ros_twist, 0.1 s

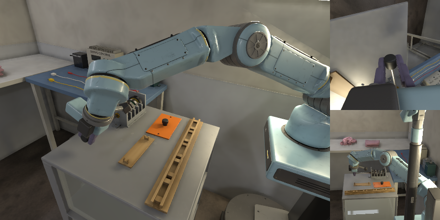R 667 455 36, 41 0 -91, 91 1 41, 22. Base. Camera 348 728 356, 33 -81 -49, -91 -41 8

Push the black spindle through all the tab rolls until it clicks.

twist: {linear: {x: -0.003, y: -0.077, z: -0.003}, angular: {x: 0.00, y: 0.00, z: 0.00}}
gripper: {position: 0.000}
cmd_vel: {linear: {x: 0.000, y: 0.000}, angular: {z: 0.00}}
